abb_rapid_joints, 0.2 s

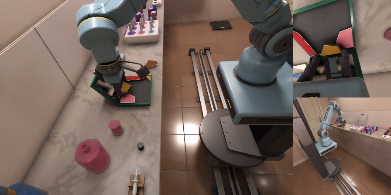R joints -10 38 23 84 -35 71 16, 583 232 928, 0 1 -100, 0 100 1, 57. Torso joints 436. Base. Camera 431 563 1261, 14 -66 -74, -99 -8 -12
MoveAbsJ [-9.7,38.2,22.7,83.9,-34.8,71.3,15.9], vmax, fine, tool0;
g_MoveTo 56.7;
Set_torso [436.2];
Set_base [0.0,0.0,0.0];

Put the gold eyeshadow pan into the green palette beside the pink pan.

MoveAbsJ [-9.1,37.7,22.7,85.0,-34.5,70.6,15.8], vmax, fine, tool0;
g_MoveTo 51.9;
Set_base [0.0,0.1,0.0];
